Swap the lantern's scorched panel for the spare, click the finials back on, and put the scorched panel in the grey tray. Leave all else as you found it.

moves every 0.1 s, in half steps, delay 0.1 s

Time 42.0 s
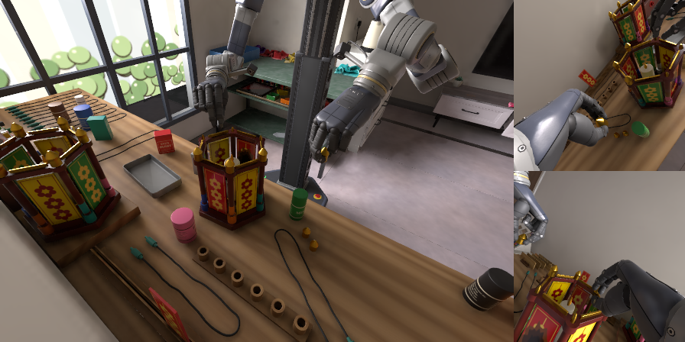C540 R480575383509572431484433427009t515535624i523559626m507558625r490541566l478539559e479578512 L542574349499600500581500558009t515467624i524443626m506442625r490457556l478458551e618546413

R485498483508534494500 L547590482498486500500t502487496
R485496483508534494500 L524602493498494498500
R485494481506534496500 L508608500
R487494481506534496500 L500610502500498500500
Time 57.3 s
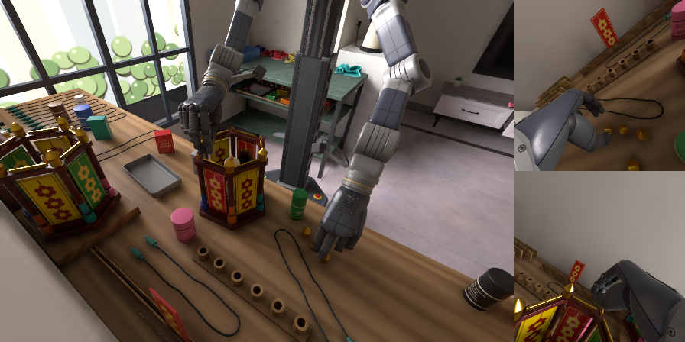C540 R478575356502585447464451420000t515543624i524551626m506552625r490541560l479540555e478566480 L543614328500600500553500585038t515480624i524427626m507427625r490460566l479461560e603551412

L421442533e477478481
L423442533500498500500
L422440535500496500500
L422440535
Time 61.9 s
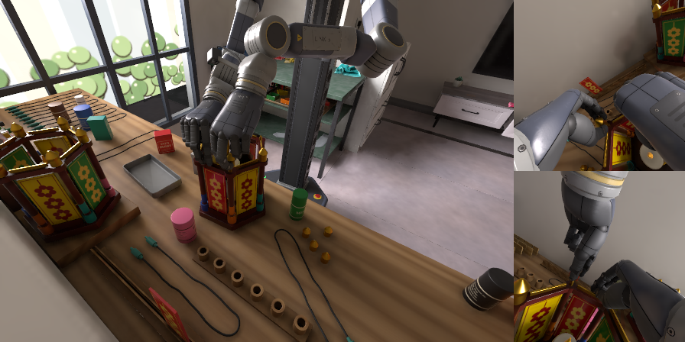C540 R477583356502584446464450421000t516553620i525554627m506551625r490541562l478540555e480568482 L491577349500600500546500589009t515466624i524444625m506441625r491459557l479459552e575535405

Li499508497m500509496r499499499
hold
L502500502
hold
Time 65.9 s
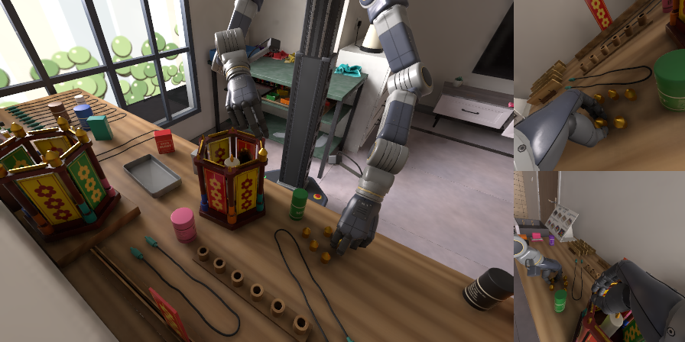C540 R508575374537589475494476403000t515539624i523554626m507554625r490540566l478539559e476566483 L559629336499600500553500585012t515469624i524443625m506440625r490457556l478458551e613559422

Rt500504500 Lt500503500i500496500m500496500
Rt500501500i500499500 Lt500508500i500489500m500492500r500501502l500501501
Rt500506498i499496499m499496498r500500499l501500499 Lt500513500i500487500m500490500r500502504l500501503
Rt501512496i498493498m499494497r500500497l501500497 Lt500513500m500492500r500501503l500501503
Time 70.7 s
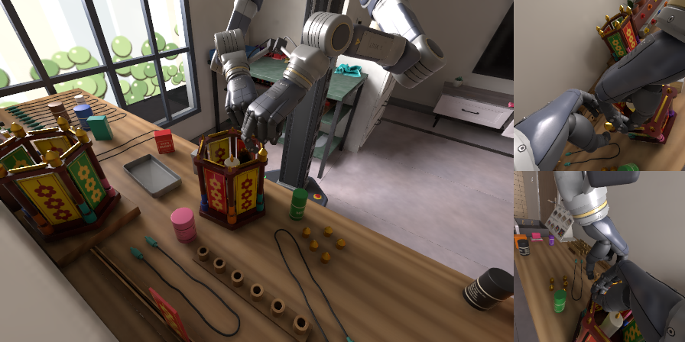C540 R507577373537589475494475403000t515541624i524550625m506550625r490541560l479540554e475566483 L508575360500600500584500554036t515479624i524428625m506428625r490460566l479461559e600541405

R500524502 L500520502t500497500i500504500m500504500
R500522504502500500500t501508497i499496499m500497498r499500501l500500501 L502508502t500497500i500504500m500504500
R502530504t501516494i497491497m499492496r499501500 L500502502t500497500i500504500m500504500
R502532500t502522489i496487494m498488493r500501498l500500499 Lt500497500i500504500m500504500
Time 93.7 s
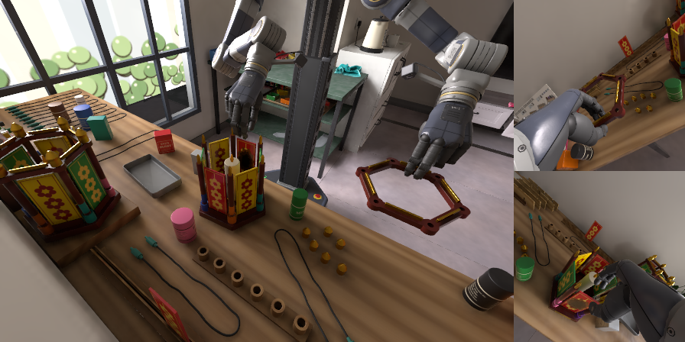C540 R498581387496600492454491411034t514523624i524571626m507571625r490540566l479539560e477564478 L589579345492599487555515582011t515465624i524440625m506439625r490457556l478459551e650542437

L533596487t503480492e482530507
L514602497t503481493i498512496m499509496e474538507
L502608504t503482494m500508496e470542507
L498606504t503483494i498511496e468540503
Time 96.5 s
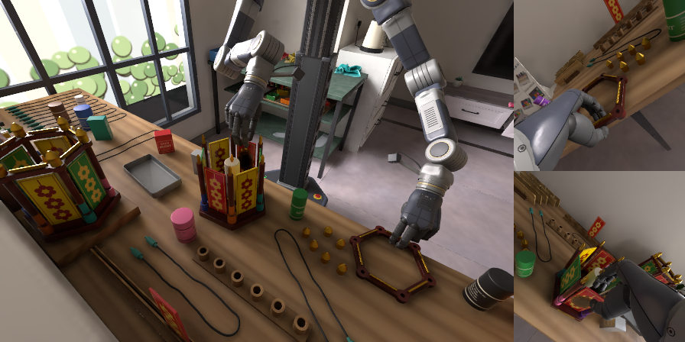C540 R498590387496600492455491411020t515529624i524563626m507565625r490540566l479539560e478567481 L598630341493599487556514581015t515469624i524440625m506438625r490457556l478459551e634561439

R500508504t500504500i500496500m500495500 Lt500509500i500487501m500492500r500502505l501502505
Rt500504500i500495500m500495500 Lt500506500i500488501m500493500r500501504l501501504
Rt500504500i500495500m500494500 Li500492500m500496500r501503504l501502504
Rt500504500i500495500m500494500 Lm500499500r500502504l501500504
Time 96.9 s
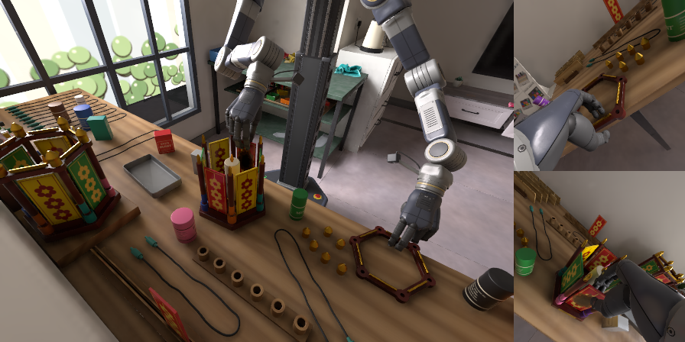C540 R498592387496600492455491411009t515533624i524556625m507558626r490540566l479539559e479567482 L598631341493599488556514581034t515477624i524428625m506429625r490458560l478460554e634561439

Rt500504500i500496500m500494500 L498484502i500498500
Rt500504500 L498458502i500503500m500501501r500500502l500499503e522482499
Rt501512496i498494497m499495497r500500499 L490432508500498500500i500505500r500500502l500500502e534474503
Rt504534482i495483491m498484489r500500497l500501498 L471416517502498500500
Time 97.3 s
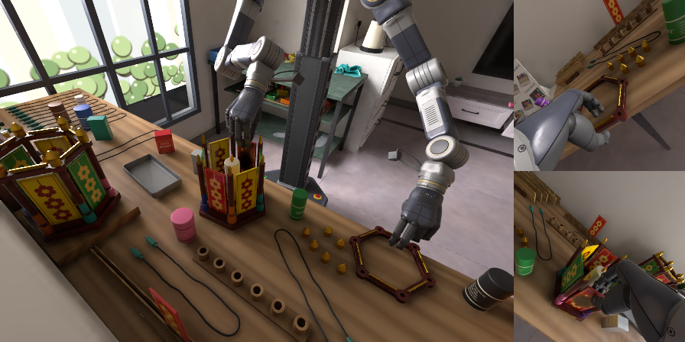C540 R498592387495600492455491411002t515536625i525552626m507552626r490540566l479539559e479567482 L597627341493599488557514581036t515478624i524424625m506428625r490460564l479461558e637559440

Rt509550463i492474483m497475481l501500497 L451410526502496500500r500499501
Rt510552458i492470481m497473479r500500497l501501497 L439412531502496500500
R498498502i492469481m497472479r500500497l501501498 L435414533502494500500
R500492504t510551459r500500497l500500498 L435414533504494500500
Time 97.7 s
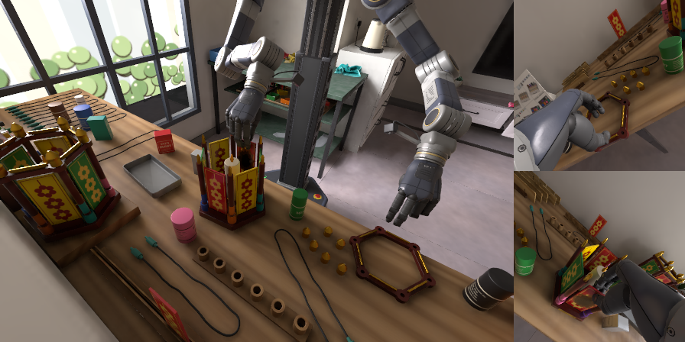C540 R498592387496600492455491411000t515539623i523551625m506551625r490540563l479539557e479567482 L588609346494599488555513583034t515478624i524429625m506429626r490460566l479461560e643555442

R500478504r500500497l500500498 L433412533504494500500e501484476
R500458504r500500497l500500498e491484484 L433414533502494498500e497480468
R504442510 L433414533502496498500e492478462
R509434522r500501498l500501498 L435414533504496500500e486476453
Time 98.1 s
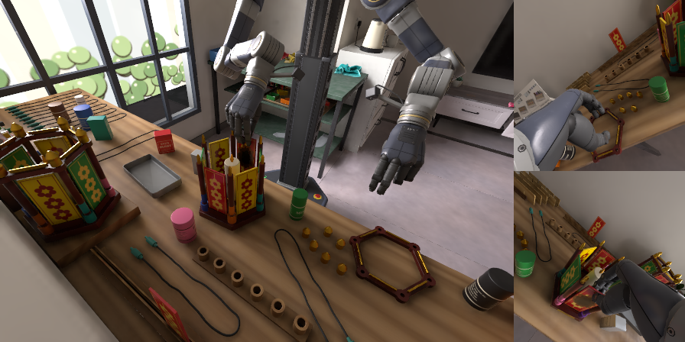C540 R498588387496600492455491411000t515539623i524551625m506551625r490540559l479540554e478566481 L574590353495599490551511585034t515478624i524429625m506429626r490460566l479461560e643552438

R512442547500498500500 L434414535504494500500e482472447
R509460576502492500500 L435416533502494500500e476468441
R482474585502484500500r499501499l500501499 L441424532502496500500e474466443
R439480569504474500500 L455442524
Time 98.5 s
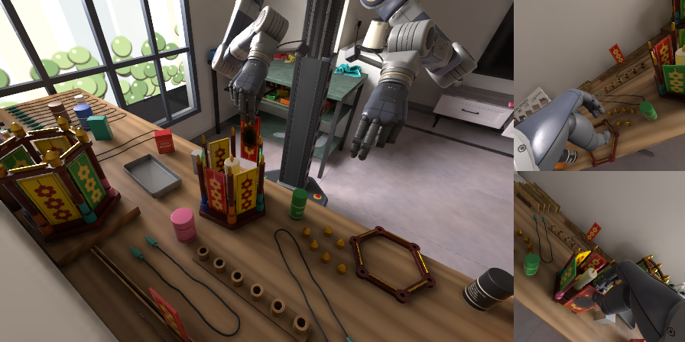C540 R501576396496600492457491410000t515539623i524551625m506551625r491541558l478541552e476566482 L560572360496600492547510588034t515478624i524429625m506429626r490460566l479461560e639546427

R408482552504466500500 L471464517502498500500
R396484544504464500500r500501499 L486484507
R396484542504464500500
R398484540506464500500
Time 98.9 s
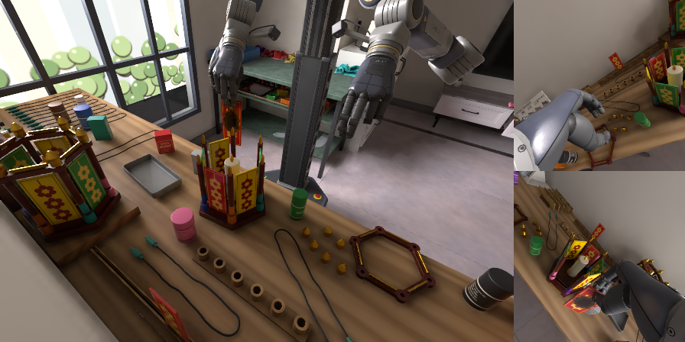C540 R484572409498600494478494403000t515539623i524551625m506551625r490542557l478542551e470571496 L553563363496600493546508588034t515478624i524429625m506429626r490460566l479461560e635542420

R398482540506464500500e455484530
R398482540504464500500e451478526
R396482540504464500500
R398484540504464500500
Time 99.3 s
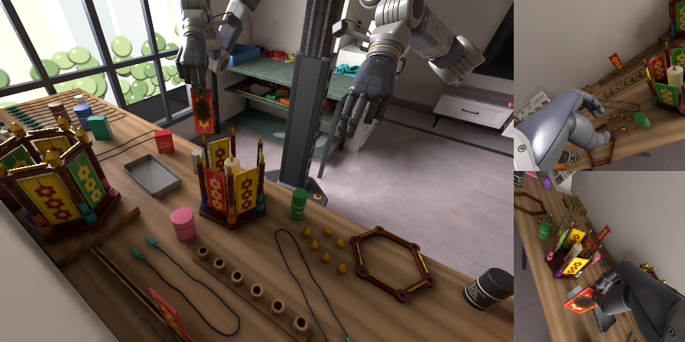C540 R462569417499600497505497400000t515539623i524551625m506551625r490542556l478542551e462568503 L554563363496600493546508588034t515478624i524429625m506429626r490460566l479461560e635542420

R412486534504468500500
R433488527504476500500
R459492518502484500500
R484496507
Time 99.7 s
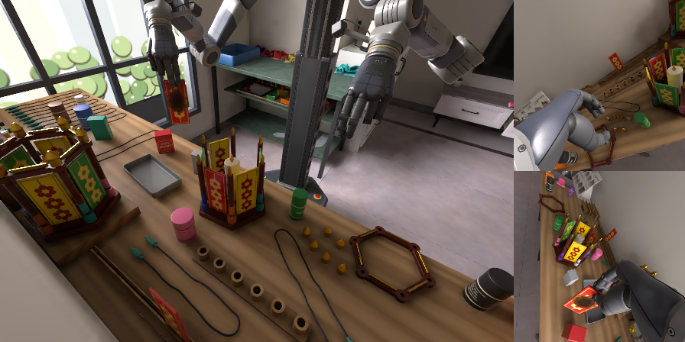C540 R443566425500600500527500404000t515539623i524551625m506551625r490542556l478542551e453562505 L553563363496600493546508588034t515478624i524429625m506429626r490460566l479461560e636542421

hold
hold
R502498502
hold
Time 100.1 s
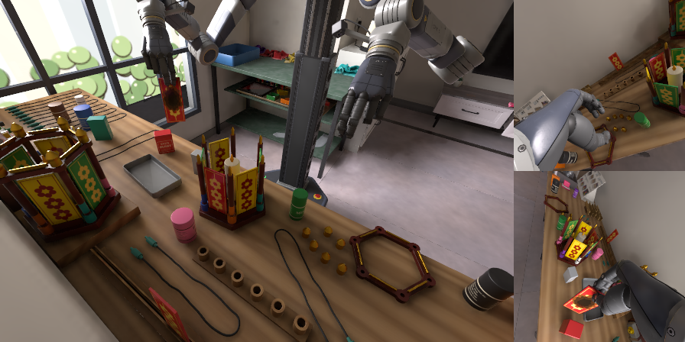C540 R440565426500600500530500405000t515539623i524551625m506551625r490542556l478542551e451561505 L553563363496600493546508588034t515478624i524429625m506429626r490460566l479461560e636542421

hold
R504500502 L500500502
hold
hold
hold
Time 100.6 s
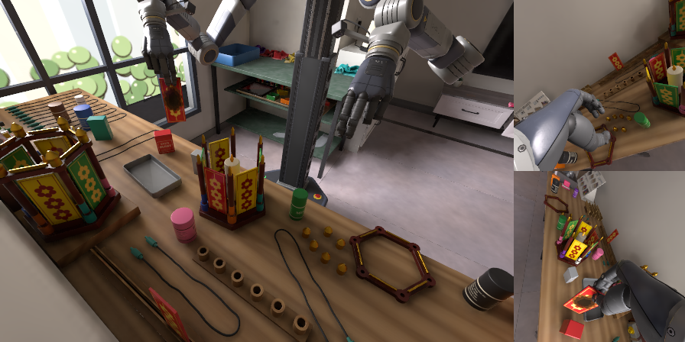C540 R441565426500600500530500405000t515539623i524551625m506551625r490542556l478542551e452561505 L553564363496600493546508588034t515478624i524429625m506429626r490460566l479461560e635542421

B503500497
B512501488
B524503476
B535504466
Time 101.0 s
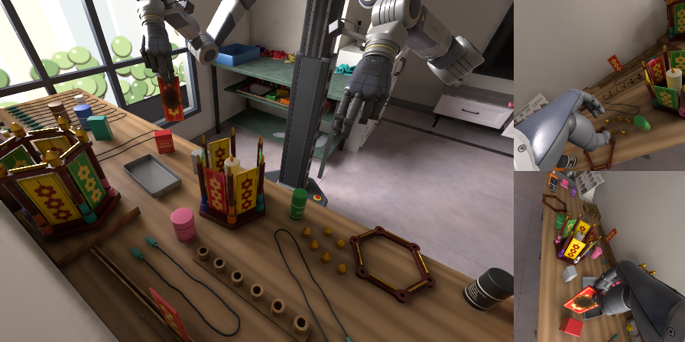C540 R438565426500600500528500404000t515539623i524551625m506551625r490542556l478542551e451561505 L549563361495600492548509587034t515478624i524429625m506429626r490460566l479461560e633542418

B543505458
B547505454
B547504453
B544504456
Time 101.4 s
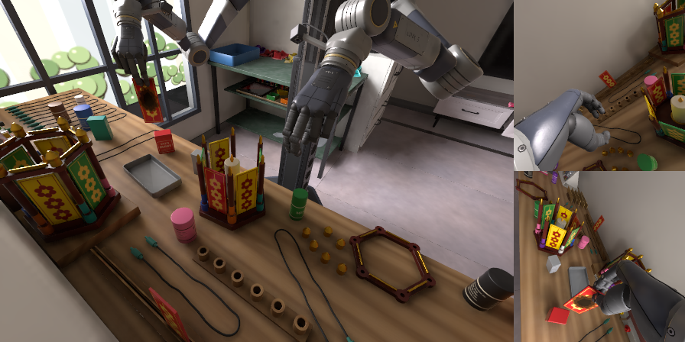C540 R420566423500600500516500401000t515539623i524551625m506551625r490542556l478542551e444561501 L521564344495600494559508580034t515478624i524429625m506429626r490460566l479461560e614542393

L504494510498500500500 B536503463
B526503474
Rt509551460i490469480m497473480r500501499 B514501486
hold
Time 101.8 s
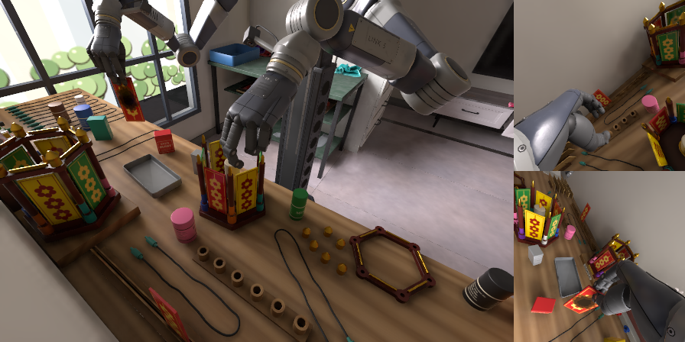C540 R405566424500600500506500400000t515539623i524551625m506551625r490542556l478542551e437562500 L499564335495600494567508574034t515478624i524429625m506429626r490460566l479461560e594542372

L506496506
hold
hold
hold
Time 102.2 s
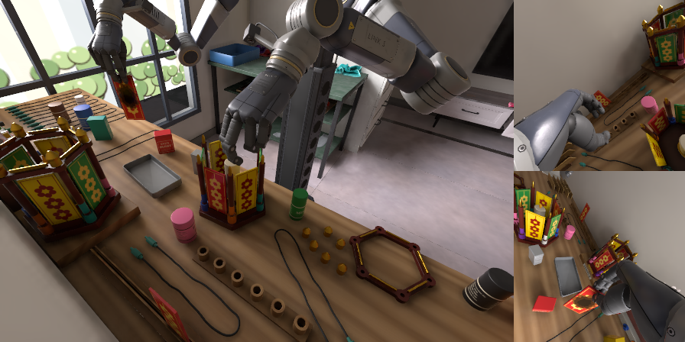C540 R406565426500600500505500400000t515539623i524551625m506551625r490543556l478542551e436562500 L499563337494600493567509574034t515478624i524429625m506429626r490460566l479461560e593542371

hold
hold
hold
L504496504
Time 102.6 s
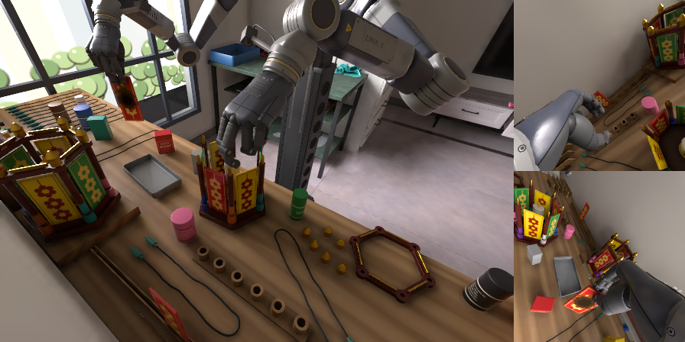C540 R405566425500600500505500400000t515539623i524551625m506551625r490543556l478542551e436561499 L498564336494600494567508574034t515478624i524429625m506429626r490460566l479461560e592542371

hold
L495500488
L481500465500498500500
L468500441500494500500
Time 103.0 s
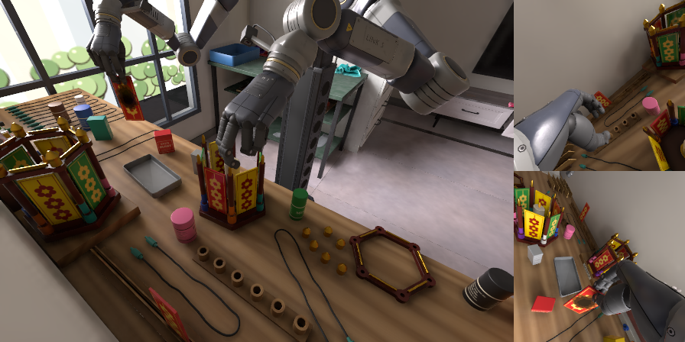C540 R405565425500600500505500400000t515539623i524551625m506551625r490543556l478542551e436561499 L498564334494600494567508574034t515478624i524429625m506429626r490460566l479461560e592542371

L459498420500492500500e449474468
L454498410498492500500e441468467
L452498406498492500500e433468469
L452498406498492502500e429468473
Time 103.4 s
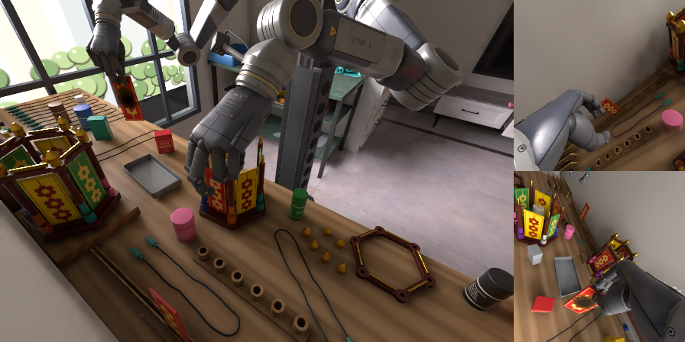C540 R405565425500600500505500400000t515539623i524551625m506551625r490543556l478542551e436561499 L488564316495600494562508578034t515478624i524429625m506429626r490460566l479461560e582537365

L452498406498492502500
L454506408498492502500
L458526414498494500500
L467552433498494500500
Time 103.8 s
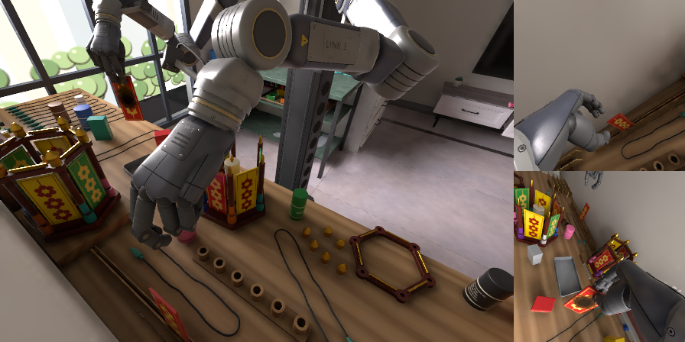C540 R405565425500600500505500400000t515539623i524551625m506551625r490543556l478542551e436562499 L477565296495600494558508581034t515478624i524429625m506429626r490460566l479461560e565530360

L480580457
L491586480
L500570494e480520511
L504542500e492512508
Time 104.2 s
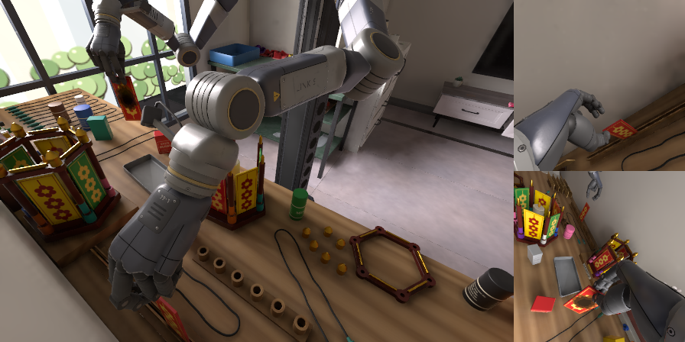C540 R405566425500600500505500400000t515539623i524551625m506551625r490543556l478542551e436562500 L473581287496600494556508582034t515478624i524429625m506429626r490460566l479461560e552532362

L502518502e494506506
Le494500502
hold
Rt509550461i490469479
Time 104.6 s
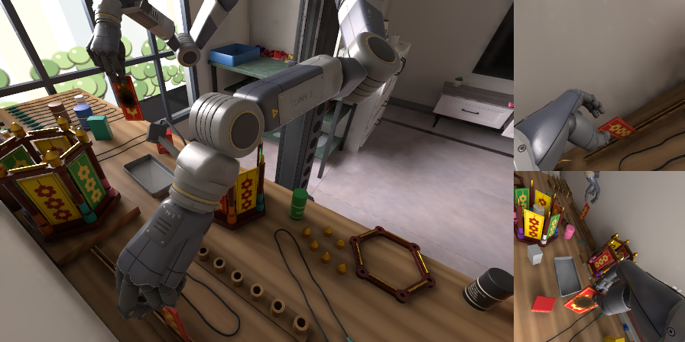C540 R405565425500600500505500400000t515539623i524551625m506551625r490543556l478542551e436562500 L473585287495600493556508582034t515478624i524429625m506429626r490460566l479461560e551533362

L500510500t500496500i500504500m500506499
L496532494
L496544494500502500500t500496500i500504500m500505500
L498538498t500496500i500504500m500504500
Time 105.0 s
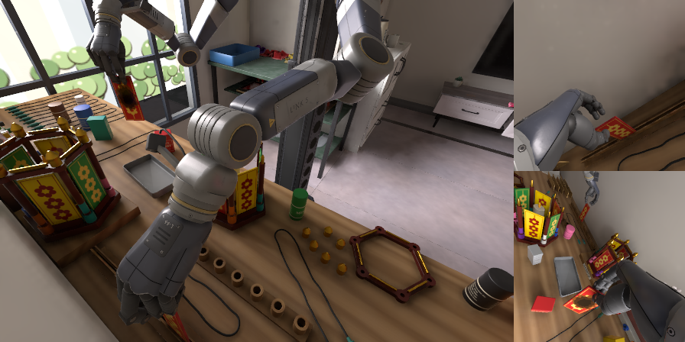C540 R405565425500600500505500400000t515539623i524550625m506551625r490543556l478542551e436562500 L472590286495600493557508582026t515474624i524432625m506434625r490460566l479461560e549534363

L502528502i500504500m500504500
L502516502t500496500i500504500m500505500
L504506502t500496500i500504500m500504500
Lt500496500i500504500m500505500
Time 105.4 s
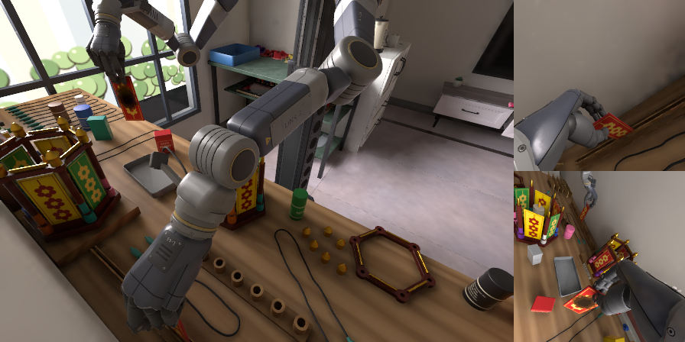C540 R405565425500600500505500400000t515539623i524550625m506551625r490543556l478542551e436562500 L472596285495600493557508582017t515470624i524437625m506439625r490460566l479461560e545535365

Lt500496500i500504500m500505500
Lt500496500i500504500m500505500
Lt500496500i500505500m500505500
Lt500496500i500505500m500505500
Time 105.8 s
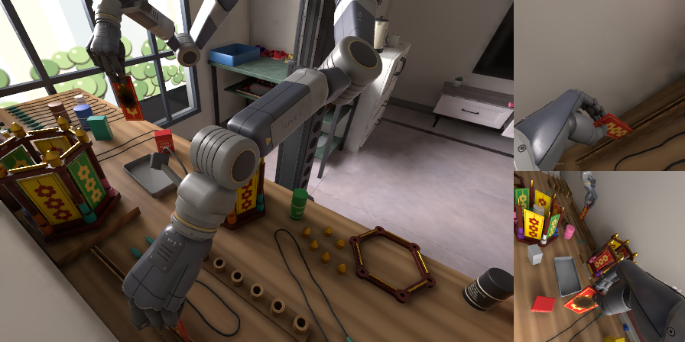C540 R405565425500600500505500400000t515539623i524550625m506551625r490543556l478542551e436562500 L472596285495600493557508582006t515465624i524442625m506445625r490460566l479461560e545535365

Lt500496500i500505500
Lt500501500i500505500m500500499
Lt502477490i497510495m499511493r500500499l500500499
Lt506457474i495519489m498522486r500500497l501500497
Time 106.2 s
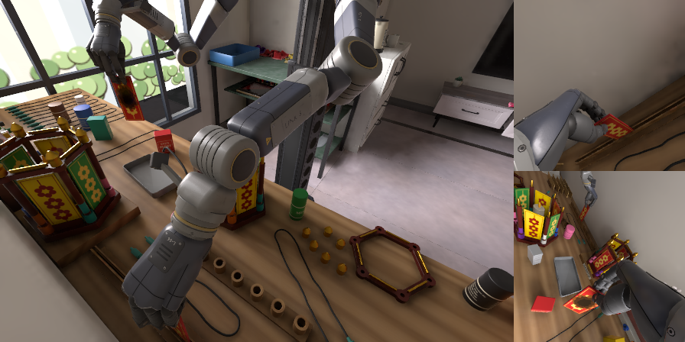C540 R405565425500600500505500400000t515539623i524550625m506551625r490543556l478542551e436562500 L472596285495600493557508582001t515464625i524448626m507448625r490460566l479461560e545535365

L502496504t510446456i493526482m496528479
L502490504t510448458i494527483r500500497l501500497
L502474504m497529479r500500497
L502454504t510449459r500500497l500500498
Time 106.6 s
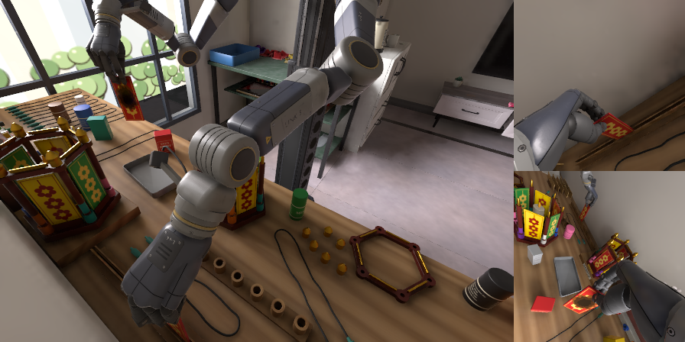C540 R405565425500600500505500400000t515539623i524550625m506551625r490543556l478542551e436562500 L472595285495600493557509582000t515460623i523448624m506448624r490460562l479461556e546535365

L504436502r500500497l500500498
L504422502
L504412506r500499497l500499498e515462485
L504410508
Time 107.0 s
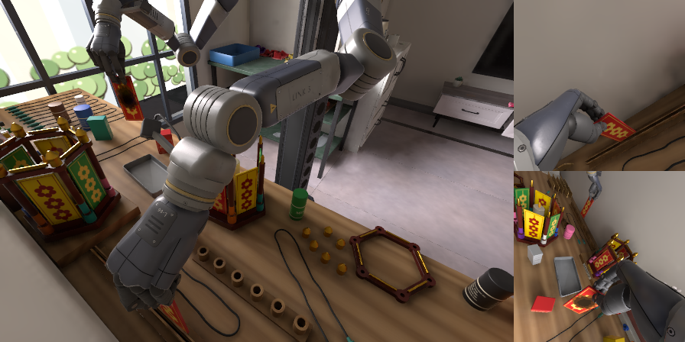C540 R405565425500600500505500400000t515539623i524550625m506551625r490543556l478542551e436562500 L472580285495600493557509582000t515460623i523448624m506449625r490460559l479461554e549532362

L511420524500502500500
L522434551500504500500r499499499l500499498
L535456574500506500500
Ri490468478 L540480590502506500500
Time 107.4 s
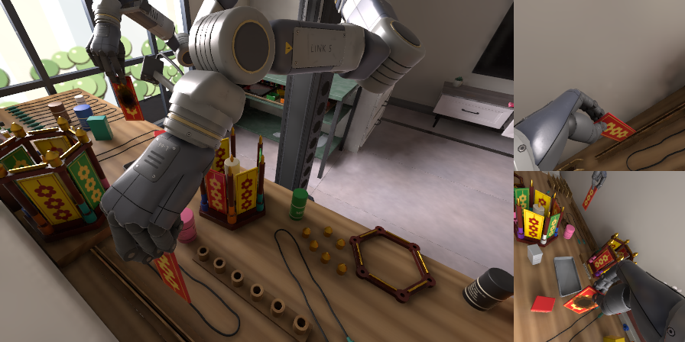C540 R405566425500600500505500400000t515539623i524550625m506551625r490543556l478542551e436562500 L475564293495600492559509581000t515460623i523448624m506449625r490459557l478459552e558527360

L544496598502508500500r500498499e576530513
L544502600502508500500e571530517
L542502600502508500500e563530521
L540502600502508500500e555530524
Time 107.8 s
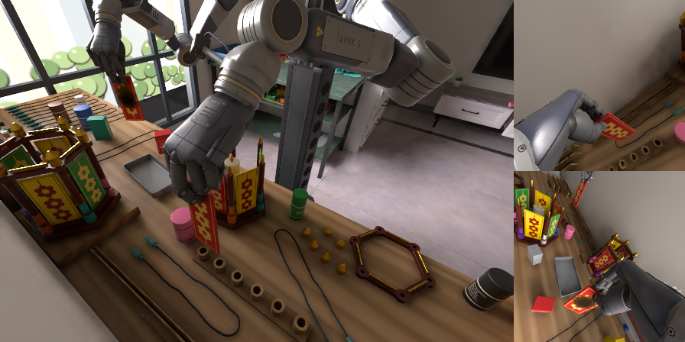C540 R405565425500600500505500400000t515539623i524550625m506551625r490543556l478542551e436561500 L484563313494600493563509577000t515460623i523448624m506449625r490457556l478459551e575534362

L536502588502508500500e545524522
L527502567
L516502543502504498500
L507500518
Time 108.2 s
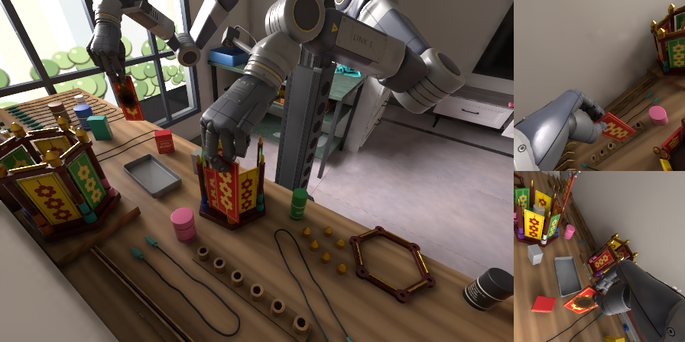C540 R405565425500600500505500400000t515539623i524550625m506551625r490543556l478542551e436562499 L491563330494600493566509575000t515460623i523448624m506449625r490457556l478459551e585539367

hold
hold
hold
B496500504
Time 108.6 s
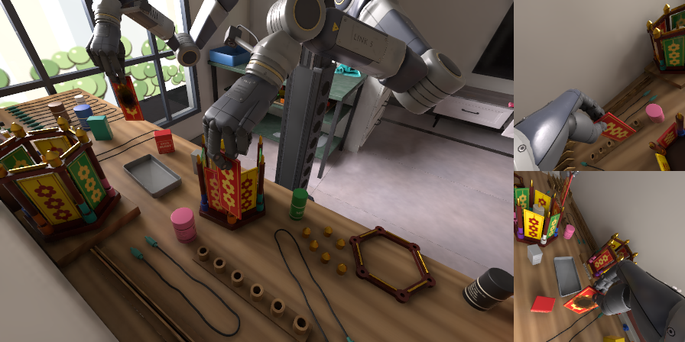C540 R405565425500600500505500400000t515539623i524550625m506551625r490543556l478542551e436562499 L492563330494600494567508574000t515460623i523448624m506449625r490457556l478459551e586540367

B485498516
B469496531
B456495545
B448494553
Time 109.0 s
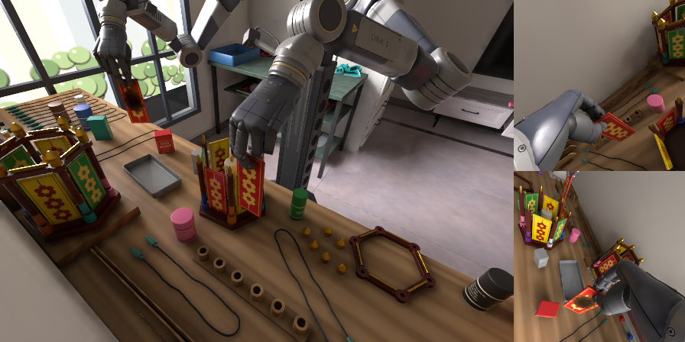C540 R413566423500600501512500401000t515539623i524550625m506551625r490543556l478542551e439562500 L505564334495600494562508578000t515460623i523448624m506449625r490457556l478459551e595539375

L508494508498500502500 B446493554
B450493550
B460495540
B475497526
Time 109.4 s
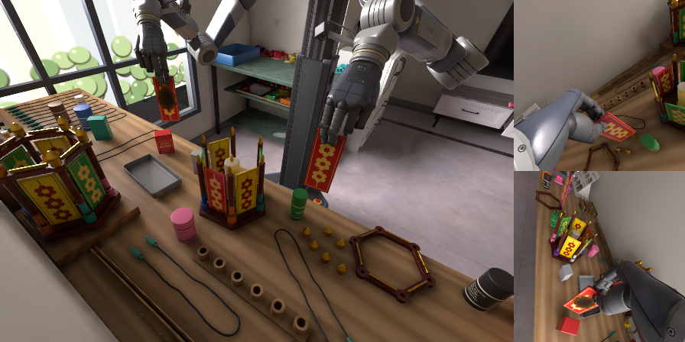C540 R439565425499600500527500404000t515539623i524550625m506551625r490543556l478542551e450562503 L544563352495600492549509587000t515460623i523448624m506449625r490457556l478459551e624540404

B491499511
hold
Lt509449459l500499500
hold
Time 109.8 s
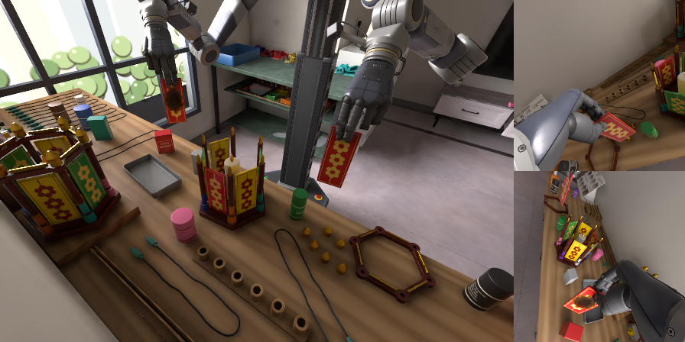C540 R442566424500600500530500405000t515539623i524550625m506551625r490543556l478542551e453561504 L549564354496600492546509588000t515460623i523448624m506449625r490457556l478459551e631540413

hold
hold
hold
hold
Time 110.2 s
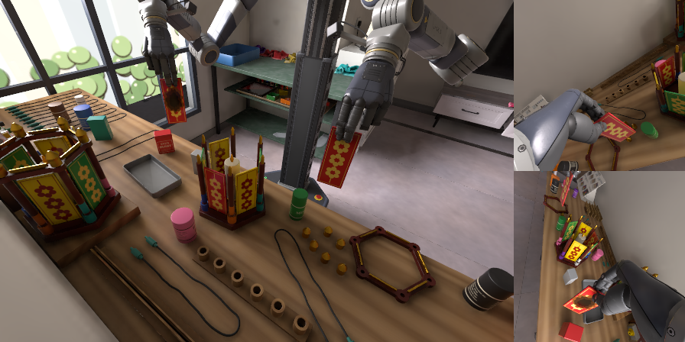C540 R442565424500600500530500405000t515539623i524550625m506551625r490543556l478542551e453562504 L549563354496600492546509588000t515460623i523448624m506449625r490457556l478458551e631540413

hold
hold
L493502526
L484504553
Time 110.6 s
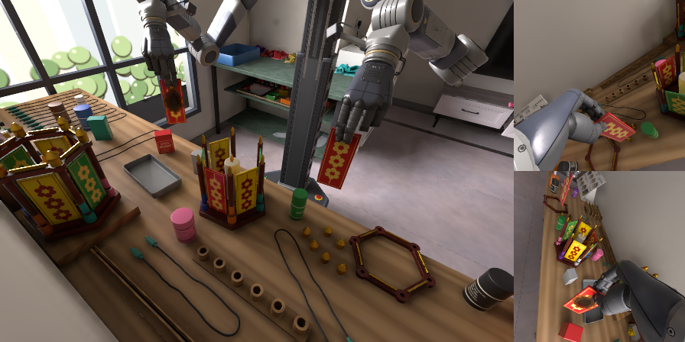C540 R442566423500600500530500405000t515539623i524550625m506551625r490543556l478542551e453562504 L549564354496600492546509588000t515460623i523448624m506449625r490457556l478458551e631540413

L473508575
L464512587498500502500
L454516590496502506500t509450460m497529478e484528509
L448518588494502508500e480530509
